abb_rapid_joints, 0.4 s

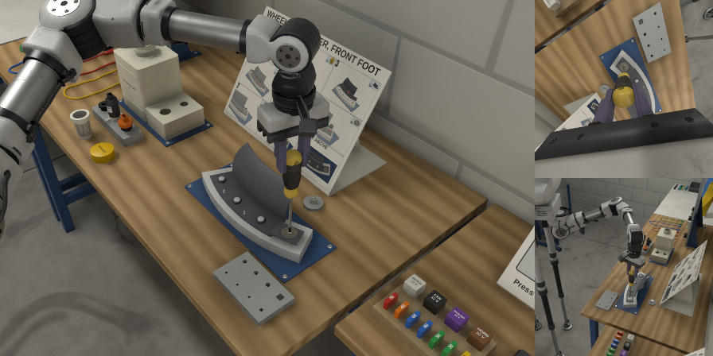R joints -15 111 89 97 69 89 -135, 659 -299 223, 0 0 -100, -80 60 0, 31. Torso joints 682. Base. Camera 1 -598 814, 67 35 -66, 46 -89 0
MoveAbsJ [-15.0,110.7,88.6,96.7,69.5,88.8,-135.2], vmax, fine, tool0;
g_MoveTo 31.1;
Set_torso [681.9];
Set_base [0.0,0.0,0.0];

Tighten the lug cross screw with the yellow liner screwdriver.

MoveAbsJ [-14.6,108.5,87.8,96.7,71.6,90.4,-115.1], vmax, fine, tool0;
g_MoveTo 21.8;
Set_base [0.1,0.0,0.0];
